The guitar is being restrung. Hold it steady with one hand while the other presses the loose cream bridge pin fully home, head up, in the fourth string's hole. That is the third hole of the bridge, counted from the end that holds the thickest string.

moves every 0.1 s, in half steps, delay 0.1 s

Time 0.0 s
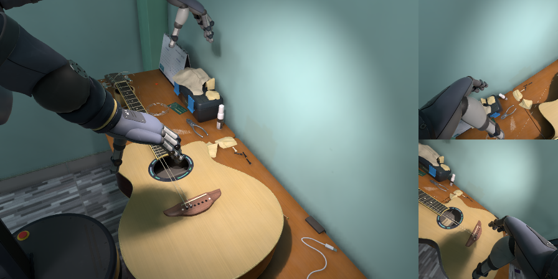C540 R471604349500600500588500547096t515488623i521606624m504606625r487607622l472604602e410496302 L489580445500600500412500453096t515512623i521394624m504394625r487393622l472396602e408549486

hold
Rm500498500
Ri498500500m500481499r500489501l500498501
Ri496500500m500456485r500458494l502476507
Ri495500500m502445462r502437467l506446496
Rm502460457r503450448l507439468
Ri498500500m502483470l505462455
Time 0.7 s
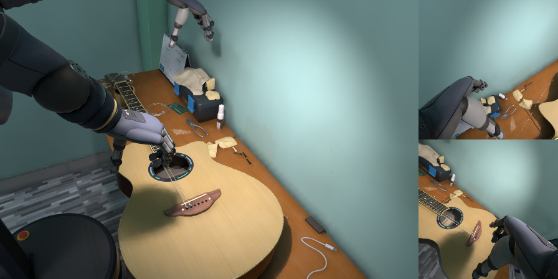C540 R471604349500600500588500547072t515488623i516604624m506545585r490540580l478541586e410496302 L489580445500600500412500453096t515512623i521394624m504394625r487393622l472396602e408549486

Rm501496487l501489465
Rm500499494l500500486
Rm500500495r500501495l501500495 L500500500
Rl501501497
R503498497501502498500r500500498l501500499
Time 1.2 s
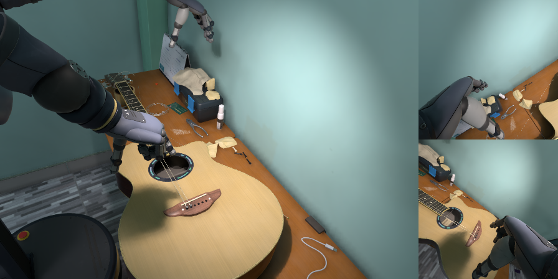C540 R471604349500600500588500547072t515488623i515605624m506544575r490540567l479538561e410496302 L489580445500600500412500453096t515512623i521394624m504394625r487393622l472396602e408549486

R510496491503506497500r500500499l500501499
R517492483505508493500
R523492479506512491500e487530456
R527492474507514492500e485540445
R531496471510516491500
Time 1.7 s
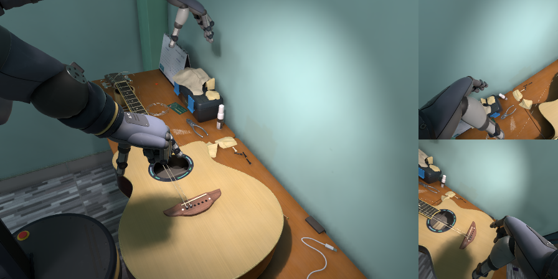C540 R477602344507600506592492537072t515488623i515606624m506544574r490540566l479539560e407503293 L489580445500600500412500453096t515512623i521394624m504394625r487393622l472396602e408549486

R531500469510518491500e487560435
R531504471511518494500e491570436
R531510476512518496500e495582436
R530518484512516498500e505594439
R530524495511514500500e514600448
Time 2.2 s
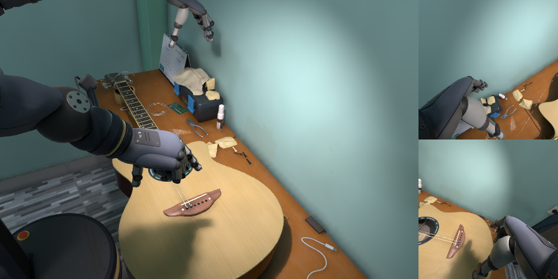C540 R485604338512598514596485522072t515488623i515606624m506544574r490540566l479539560e405523276 L489580445500600500412500453096t515512623i521394624m504394625r487393622l472396602e408549486

R529530507510510502500e526604456
R528534522509506506500e537604467
R524534537506500507500e548602482
R521530551503496508500e556594494
R519524561501492509500e567586509
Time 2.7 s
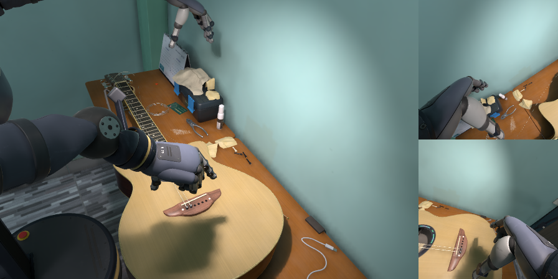C540 R492613346508597521598488517072t515488623i515606624m506544574r490540566l479539560e416550268 L489580445500600500412500453096t515512623i521394624m504394625r487393622l472396602e408549486

R518518569497488507500e574570520
R514512572493484506500e575556528
R510506573491484505500
R509498570488482502500
R507492565487482501500e565518543 Le501500498
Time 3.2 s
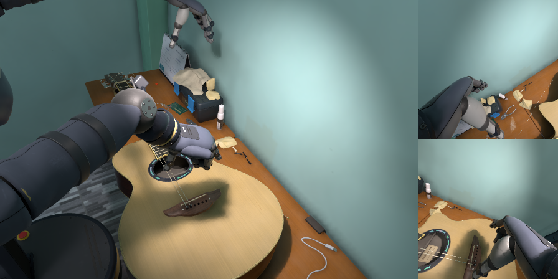C540 R495615365499599515595496532072t515488623i515606624m506544574r490540566l479539560e436565277 L490580445500600500412500453096t515512623i521394624m504394625r487393622l472396602e408549486

R503488557487484499500e559502541
R504484549486484497500e551496540
R501488541486486499500e544498537
R500488532488490497500e535494531
R499488523492492499500e524492522
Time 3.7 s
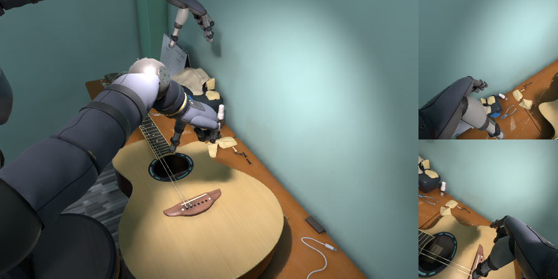C540 R496612377499600503590499544072t515488623i515606624m506544574r490540566l479539560e449565287 L490580445500600500412500453096t515512623i521394624m504394625r487393622l472396602e408550486

R500492515494494498500e516494515
hold
R499498502
hold
hold
R506504513502502501500t500502501i500498501 L487510501494500498500t500498501i500502501m500502500r500503500l500502501
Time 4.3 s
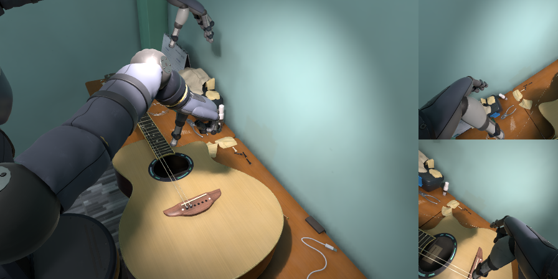C540 R496611379500600501588500547072t515488623i515605624m506544574r490540566l479539560e451564289 L489580444500600500412500453096t515512623i521394624m504394625r487393622l472396602e408549486

R514508531506502502500t500510502i500490502 L472522500490500494500t500490501i500510501m500511500r500511500l500508504
R523514550507504505500t500512501i500488501 L456536502484500492500t500489501i500511501m500512500r500512500l500508504
R528518560509506506500t500513501i500489500 L447546505478500489500t500494500i500505500m500505500r500505500
R530522566509506504500 L443550503477498489500t500499500r500503500l500503501
R531524564510504502500i500491488 L442550501477498489500t500494501i500503500m500502500
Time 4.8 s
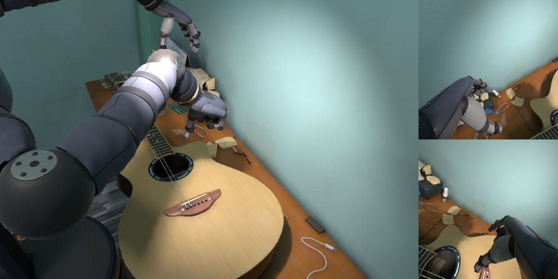C540 R502615392496600507590500543048t515504626i516590625m506544574r490540566l479539560e459567300 L478590444509598484412500453083t515502624i521404625m504403625r487404622l472404607e400560500

R531528562509504504500t500501497i500488482 L442552499477500489500t500498500i500503500
R530530559509506504500t500505493i501490484e529512552 L442554501477500489500t500495500i500502500m500501500
R530532559510506502500t500510485i501491492e525512551 L444556501477500489500t500502500m500501500
R530536559510506502500t500510484i501490499 L445556502478500489500t500501500l501502501
R529540557509506504500t500510488i501488500 L446556500478500489500t500502500
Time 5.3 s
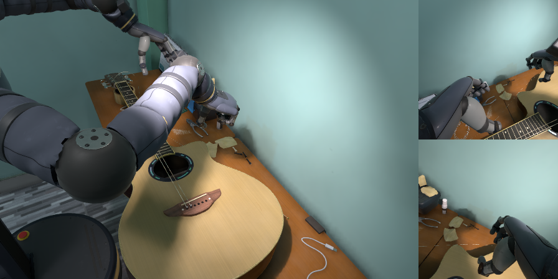C540 R510624409493599516592500539029t516514612i517572608m506544574r490540566l479539560e467571314 L463605443520591464412501452078t515499625i521407625m504406625r488406622l472406607e384575513

R531542553509504504500t501510495i501495500 L449560499480500490500
R530546549508504501500t502510499i501495500 L453562499482500491500
R528550548508504501500t501510500 L460564499484500492500
R527554545507504503500t501507500i500497500 L472570500487500495500
R527556541506504502500t500498499 L485574500
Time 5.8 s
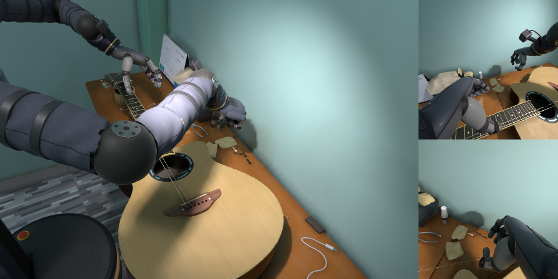C540 R518637423490597523593501536010t517529607i518564608m506544574r490540566l479539560e470579328 L452621443527582450412500452078t515500625i521407625m504406625r488406622l473407608e367590518

R528558537506504500500t500499498i500496498m500500499r500500498l500500499e504524549 L494576500498500499500
R525562534506504500500t500501500i500499500m500500501r500500499e501528548 L498574499
R523566528m500500501r499500500e497532546 L500574500
R522568526504502501500t500501501m500500501r500500501 L500570500
R522568521t500502500i500501500l500500501 L500562500
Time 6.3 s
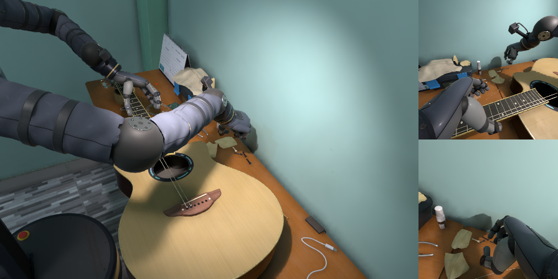C540 R526656433489595528594501533009t517529607i518563608m506543574r490540566l479539559e470587342 L451643443527582450412500452078t515500625i521407625m504406625r488406622l473407608e362600515

R519568516503502499500 L500548500
R515562510 L500534500e489524489
R512554507 L500522500e487526489
R509540506 L498510499e490518492
R506528502
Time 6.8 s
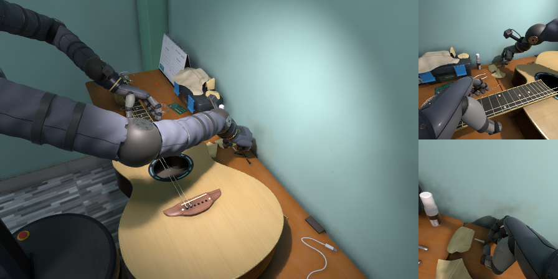C540 R529671435490595529595501533008t517531607i518563608m506543574r490540566l479539560e467595352 L451650443527582450412500452078t515500625i521407625m504406625r488406622l473407608e359606513

R504514501
L500500500
hold
hold
R503504508502496501500
R507508516502492501500
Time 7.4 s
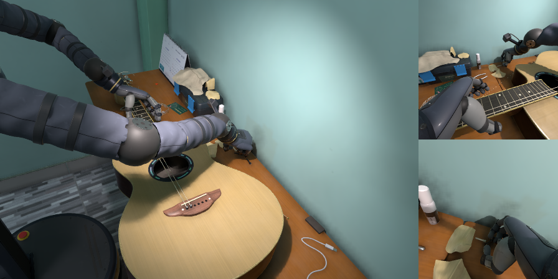C540 R529672436490595529594500533008t517531607i518563608m506543574r490540566l479539560e466597355 L451650443527582450412500452078t515500625i521407625m504406625r488406622l473407608e359606513

R507514516500492500500
R505518510
R502518505501498498500
R501516503
R501512498
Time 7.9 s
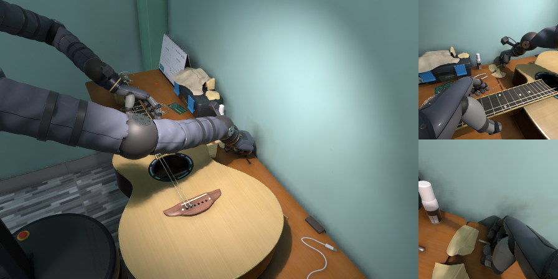C540 R531676439489595529593500537008t517531607i518563608m506543574r490540566l479539560e463600361 L451650443527582450412500452078t515500625i521407625m504406625r488406622l473407608e359606513

R498508499
R500504500
hold
hold
hold
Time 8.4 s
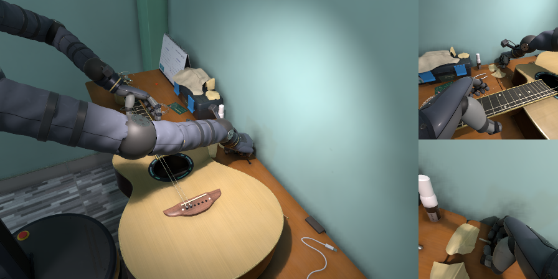C540 R531678439489595529593500537008t517531607i518563608m506543574r490540566l479539560e463600362 L451650443527582450412500452078t515500625i521407625m504406625r488406622l473407608e359606513

R500500500
R500502500
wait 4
Rt500505500i500495500
hold
Ri500495500
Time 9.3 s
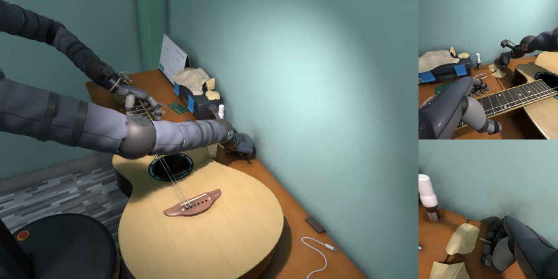C540 R531678439489595529593500537002t517535607i518559608m506543574r490540566l479539560e463601362 L451650443527582450412500452078t515500625i521407625m504406625r488406622l473407608e359606513

Ri500495500
Rt500501500i500495500
Rt500501500i501495500
Rt500502500i501495500
R500502500t500503500
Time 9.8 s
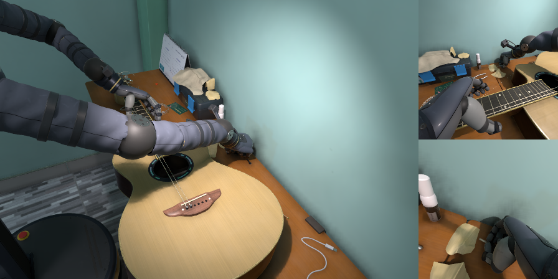C540 R531678439489595529593500537000t517536607i519554609m506543574r490540566l479539560e463600362 L451650443527582450412500452078t515500625i521407625m504406625r488406622l473407608e359606513

Rt500500499i500498499
Rt501503497i501497497m500500498r500500498l500500498
Rt501504496i501496496m500500497r500500497l501500497
Rt501504497m500500497
R498502499t500505498i500495498m500500497r500500497l501501497
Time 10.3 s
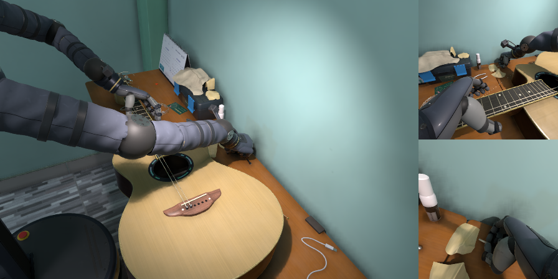C540 R531678439489595529593500537000t518536606i520553608m506543571r490540563l479539557e463601362 L451650443527582450412500452078t515500625i521407625m504406625r488406622l473407608e359606513

Rm500500497r500500497
Rm500500497r500500497l501500498
Rm500500497r500500497l500500498
R500504500
Ri501495497m500500497r500501497l500500498
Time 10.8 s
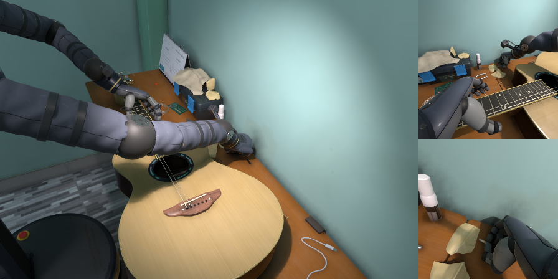C540 R531678439489595529593500537000t517536606i519553608m506544567r491540559l479540554e463601362 L451650443527582450412500452078t515500625i521407625m504406625r488406622l473407608e359606513

hold
Rm500500497l500501498
Rm500501498r499501499
R501498498 Lt500496500i500505500m500505500r500505500l500510502
R501486498
R501464498498498499500m500501499r500501499l500501499 Li500505500m500505500r500505500
